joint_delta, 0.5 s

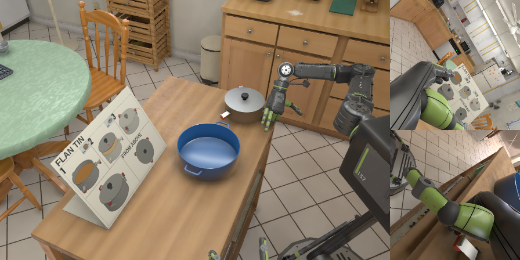R joints 97 137 -100 109 118 -79 -99, 134 -532 20, 14 -13 -98, 46 88 -5, 0, tips 115 41 51, 21 47 121, 5 48 120, -17 145 98, -39 123 85. L joints 53 34 -22 88 99 -47 58, 594 116 312, -3 -100 9, -100 4 6, 96, tips 15 12 123, 21 -106 124, 4 -106 125, -13 -107 122, -28 -104 102. Torso joints 370. Base. Camera 799 441 1031, -22 -69 -69, -95 30 0

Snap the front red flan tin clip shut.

R490504531477515468485501t501500500i500500500m500500500r499500500l500500500 B500500500
